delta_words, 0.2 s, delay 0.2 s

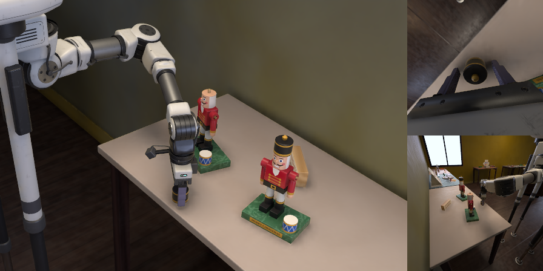R -8 1058 1262, -1 100 0, -16 0 99, 73. Base. Camera 1080, 3 56 83, 100 -6 0

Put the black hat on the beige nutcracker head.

R right 0 close 40 B500500500
